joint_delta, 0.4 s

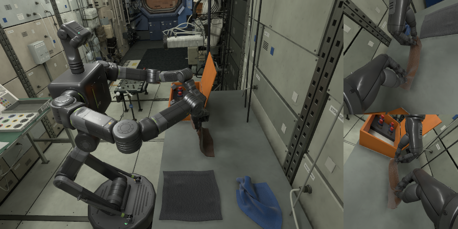R joints 84 29 -80 72 99 -60 -29, 578 -79 167, 0 0 -100, 40 92 0, 0, tips 12 36 125, 22 50 125, 8 51 127, -10 43 56, -22 42 51. L joints 69 24 -58 80 64 -70 1, 581 53 164, 0 0 -100, -69 72 0, 2, tips 17 -32 126, 26 -48 125, 7 -49 126, -10 -43 56, -22 -42 51. Torso joints 318. Base. Camera 531 -920 797, -8 83 -55, 100 5 -7

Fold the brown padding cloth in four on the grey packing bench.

R464543482598458546554500t506526490i498490495m497486492r499500500l500500500 L446535489585466517544498t501469488i494512495m498513493r499500501l500500500 B500500500
